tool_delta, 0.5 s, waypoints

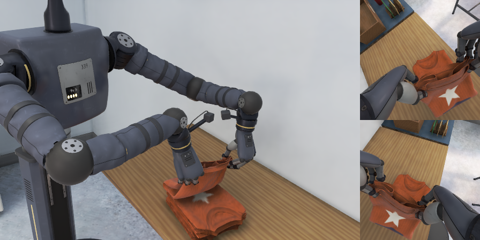R 72 579 831, 3 79 61, 46 53 -71, 2, tips 10 34 125, 22 50 126, 7 53 128, -12 48 122, -28 49 109. L 189 578 903, -43 83 36, -43 -54 72, 2, tips 18 -33 126, 21 -50 126, 8 -49 127, -12 -47 122, -28 -49 109. Base. Camera 769, 2 43 90, 100 -6 0

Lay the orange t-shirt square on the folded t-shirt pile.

R494578512499500500498t509536483i498480491m498486492r500500500l500500500 L497423513501499500498t501462482i498518491m496512494r500500500l500500500 B500500500
